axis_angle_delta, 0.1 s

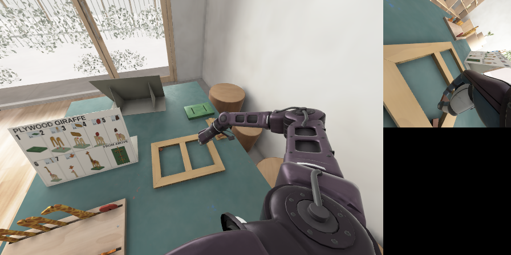R 465 -261 865, 26 -5 -96, -2 100 -5, 7, tips 13 25 105, 13 52 106, 6 37 59, -9 34 52, -18 33 47. Base. Head -24 48. Camera 123 -35 1447, 61 -27 -75, -41 -91 0

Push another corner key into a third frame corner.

position: -0.9 1.5 -0.1; rotation: 0.07 0.03 1.00 10.5; gripper: 0.0; thumb: 0.1 0.4 -0.1; index: 0.1 -0.4 -0.1; middle: 0.0 0.0 0.0; ring: 0.0 0.0 0.0; little: 0.0 0.0 0.0
base: 0.0 0.0 0.0
head: 0.2 0.0
